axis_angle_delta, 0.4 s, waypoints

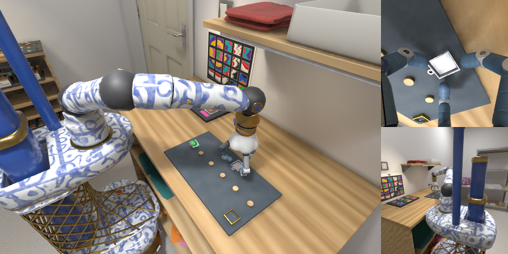R 447 -432 22, 0 -1 -100, 50 -87 1, 48, tips 0 -32 133, 28 16 133, -28 16 133. Base. Camera 66 -732 556, 42 66 -63, 84 -55 -2

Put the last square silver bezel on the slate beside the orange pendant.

position: 0.0 0.0 -0.8; rotation: -0.10 -0.98 0.17 0.1; gripper: 4.8; thumb: 0.0 0.1 0.0; index: 0.0 0.0 0.0; middle: 0.1 0.0 0.0
